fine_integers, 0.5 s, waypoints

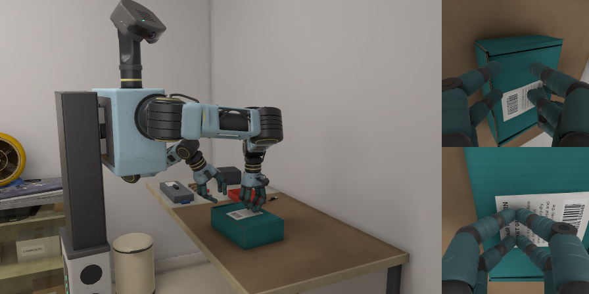R 476 -4 95, 0 0 -100, -100 0 0, 0, tips 19 -7 131, 19 7 132, -19 7 131, -19 -7 131. L 378 87 132, 51 -1 -86, 86 0 51, 30, tips 18 23 131, 19 -23 131, -19 -23 131, -19 23 131. Base. Camera -237 -1065 541, 47 86 -17, 88 -48 -1
47649,-431,9452,-22175,22239,-35,0,1870,-672,13123,1857,685,13152,-1857,736,13130,-1857,-672,13119,37802,8719,13189,19174,19116,5263,2954,1825,2266,13065,1857,-2308,13107,-1857,-2319,13113,-1857,2259,13086,0,0,0

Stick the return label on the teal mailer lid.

43802,-367,8652,-22210,22263,-83,0,1870,293,12726,1857,-847,12431,-1857,-658,12485,-1857,759,12475,40239,22675,14789,21209,21155,1995,2979,1824,2273,13062,1857,-2337,13095,-1857,-2330,13107,-1857,2274,13081,-13,-60,-2
